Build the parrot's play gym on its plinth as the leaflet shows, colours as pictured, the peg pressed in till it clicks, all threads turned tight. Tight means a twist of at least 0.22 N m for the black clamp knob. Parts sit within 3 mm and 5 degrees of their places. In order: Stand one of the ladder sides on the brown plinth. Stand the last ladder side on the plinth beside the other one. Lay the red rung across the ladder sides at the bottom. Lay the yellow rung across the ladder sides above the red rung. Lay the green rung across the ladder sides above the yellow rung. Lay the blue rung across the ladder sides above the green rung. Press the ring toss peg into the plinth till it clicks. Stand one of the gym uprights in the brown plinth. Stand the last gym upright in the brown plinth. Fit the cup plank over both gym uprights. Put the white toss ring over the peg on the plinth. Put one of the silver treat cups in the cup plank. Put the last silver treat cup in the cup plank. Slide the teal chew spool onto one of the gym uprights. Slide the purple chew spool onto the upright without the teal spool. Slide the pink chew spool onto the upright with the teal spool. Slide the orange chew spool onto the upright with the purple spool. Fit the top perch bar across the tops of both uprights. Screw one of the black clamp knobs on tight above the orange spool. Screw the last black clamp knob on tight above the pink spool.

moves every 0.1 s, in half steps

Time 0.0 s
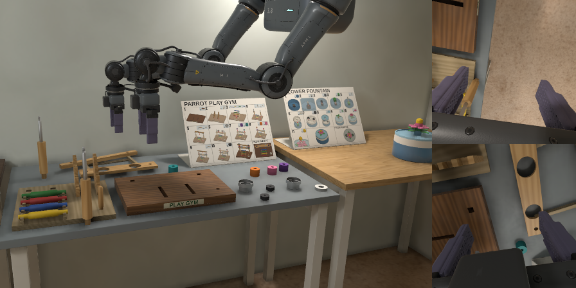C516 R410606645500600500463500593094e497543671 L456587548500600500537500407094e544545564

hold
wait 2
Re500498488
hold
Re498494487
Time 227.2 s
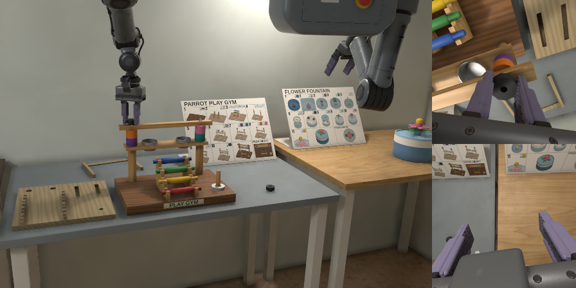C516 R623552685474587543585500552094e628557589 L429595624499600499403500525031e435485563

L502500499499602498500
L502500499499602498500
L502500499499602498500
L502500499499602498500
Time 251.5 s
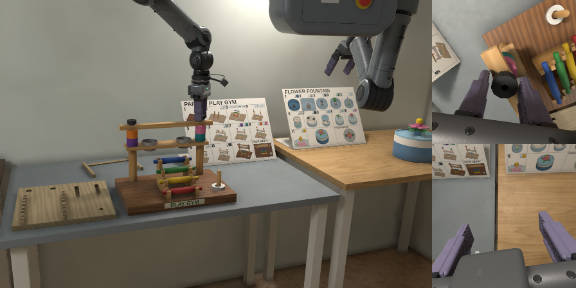C516 R623552685474587543585500552094e628557589 L489595648501600500481500402040e445480609

L500500500500398500500
L500500500500398500500
L499502498500398500500
L500500500502396499500e496508491
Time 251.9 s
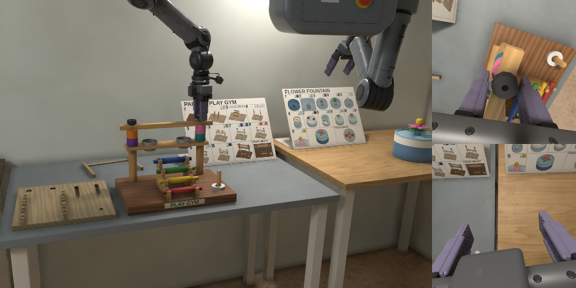C516 R623552685474587543585500552094e628557589 L489595648501600500556500417040e444483607

L500500500500398500500
L501500502500398500500
L500500500500398500500
L500500500500398500500
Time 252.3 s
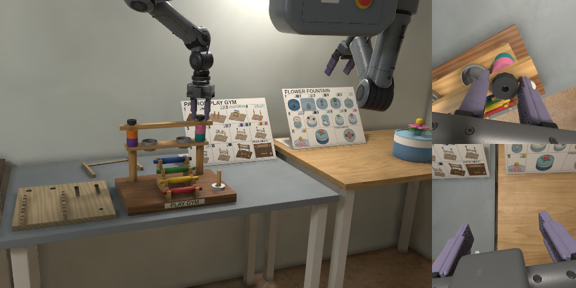C516 R623552685474587543585500552094e628557589 L489595648501600501598500481040e443486605

L500500500500398500500
L500500500500398500500e501508497
L499500498500396500500
L498500501500398500500
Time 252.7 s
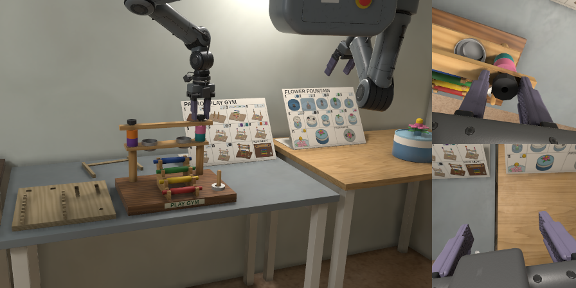C516 R623552685474587543585500552094e628557589 L489595648500600501583500556040e443488604

L500500500500398500500
L500500500500396500500e503508501
L500500500500398500500
L501500502500398500500
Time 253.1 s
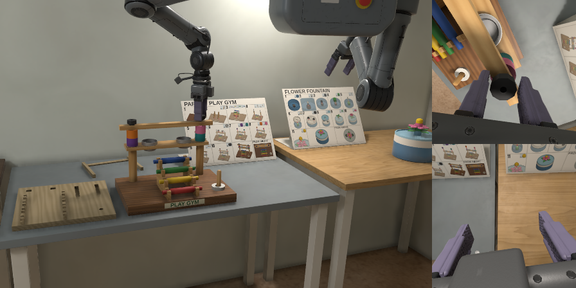C516 R623552685474587543585500552094e628557589 L489594649499600501519499598040e443490603

L500500500500398500500
L499500498500398500500
L499500498500396500500e502506499
L500500500500396500500
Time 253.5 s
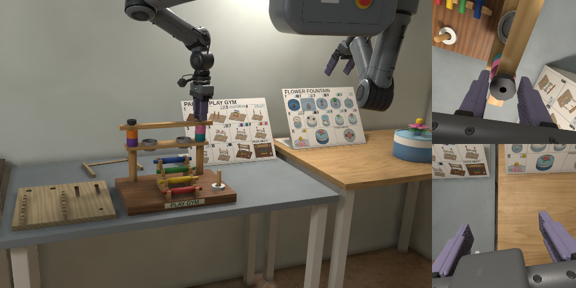C516 R623552685474587543585500552094e628557589 L489595648499600500443500582040e443493602

L501500502500398500500
L502502499499398498500
L500500500500398500500e501506497
L499500498500398500500
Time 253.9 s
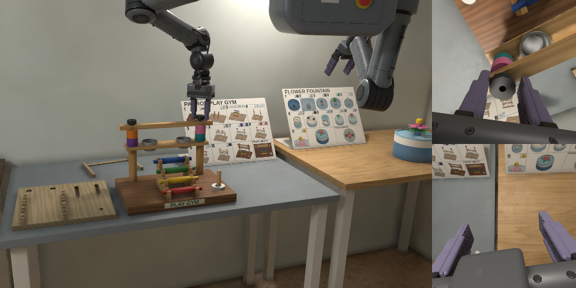C516 R623552685474587543585500552094e628557589 L489595648500600499402500518040e443495601

L500500500500398500500
L500500500500422500500
L501500502500462500500
hold
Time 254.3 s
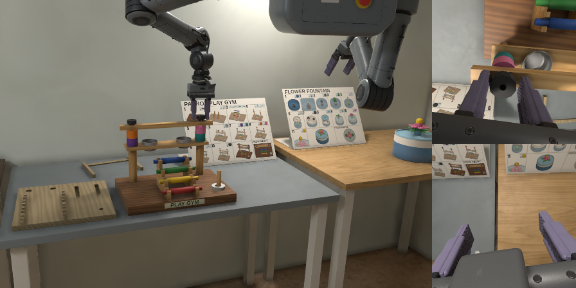C516 R623552685474587543585500552094e628557589 L489595648500600499404500473040e443496600

hold
L500500500500502500460
hold
hold
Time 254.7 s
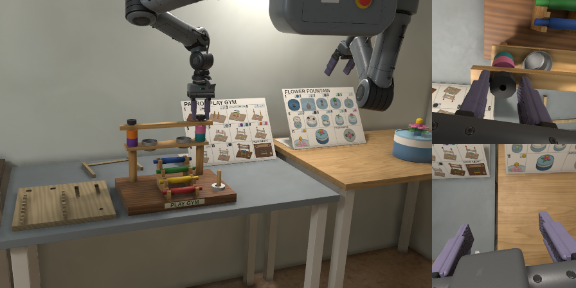C516 R623552685474587543585500552094e628557589 L489595648500600499404500473032e443496600

hold
hold
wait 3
L500500500500544500500
L500500500500586500500e500490507
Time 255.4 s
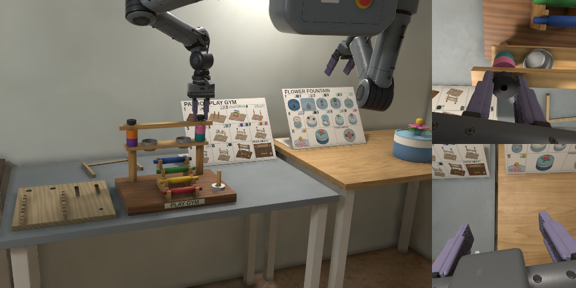C516 R623552685474587543585500552094e628557589 L489595648500600499401500486030e443496600

L500500500500600500500
L499500498500602500500
L499500498500604500500e500488507
L499500498500604500500
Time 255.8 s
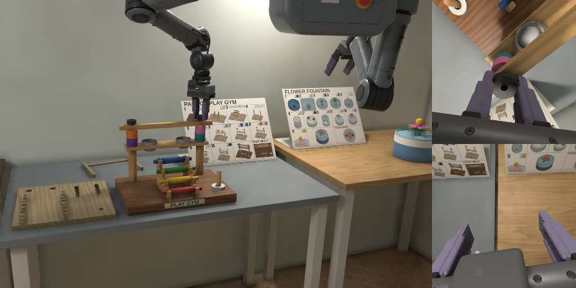C516 R623552685474587543585500552094e628557589 L489595648500600500420500560030e443494601

L497500499498602501500
L497500499498602501500
L497500499500602500500e502490506
L497500499501602502500
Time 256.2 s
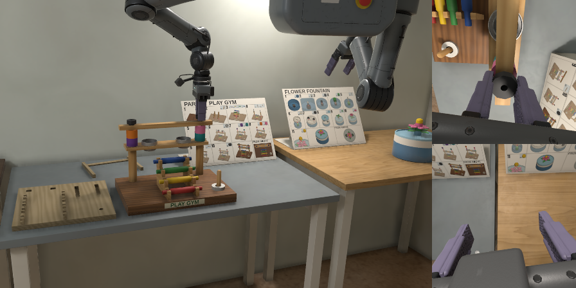C516 R623552685474587543585500552094e628557589 L490595648500600500485500599030e443492602

L498500501499602503500
L498500501499604503500e500490507
L498500501501604502500
L498500501501602502500
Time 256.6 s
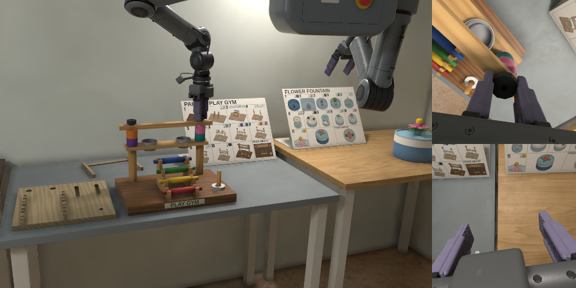C516 R623552685474587543585500552094e628557589 L490595648500600501560500580030e443490603

L498500501501602502500e501484509
L498500501501602502500
L498500501501602502500
L498500501501602502500
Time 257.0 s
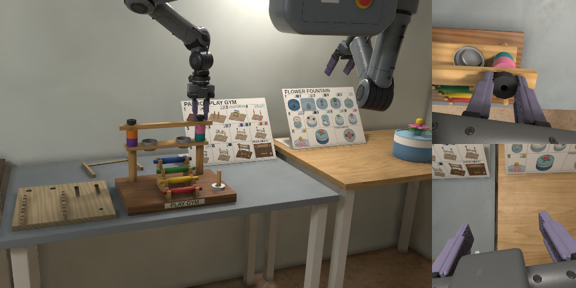C516 R623552685474587543585500552094e628557589 L489595648501600500597499524030e443487604

L499500503501604502500
L501500502501604502500e502486511
L501500502503602501500
L500500500503602501500
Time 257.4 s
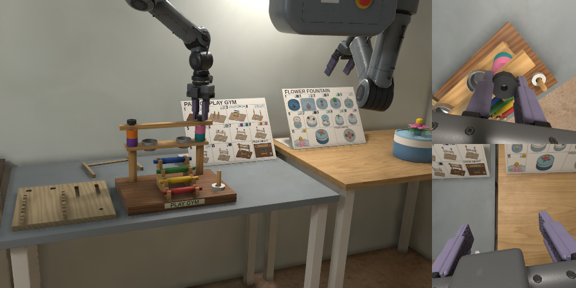C516 R623552685474587543585500552094e628557589 L489595648501600500580499440030e443485606

L501500502503602501500
L501500502503602501500e505486511
L499500503503602501500
L499500503502604499500
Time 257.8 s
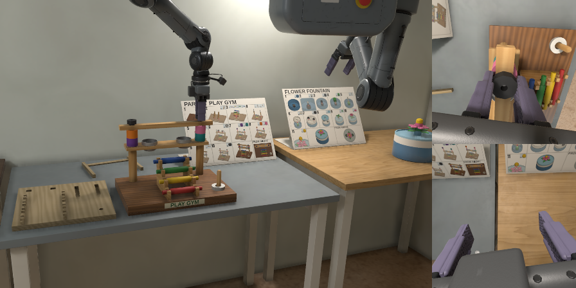C516 R623552685474587543585500552094e628557589 L489595648501600500515499401030e444482608

L501500502502604499500
L500500500502594499500e505484511
L500500500502558499500
hold
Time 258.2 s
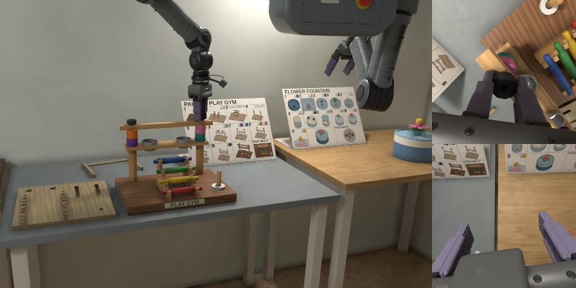C516 R623552685474587543585500552094e629557589 L489595648501600499452500412030e445479611

hold
L500500500500500500500
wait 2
L500500500502500499510
hold
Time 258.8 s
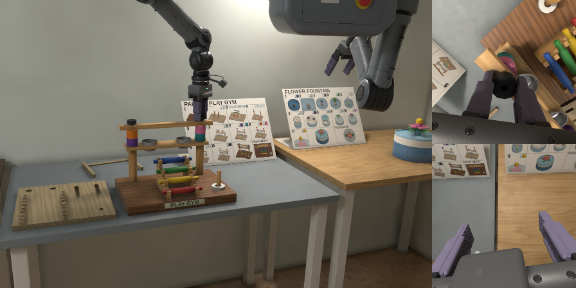C516 R623552685474587543585500552094e629557590 L489595648501600499451500413030e445479610

hold
hold
L500500500500494500500
L500500500500458500500
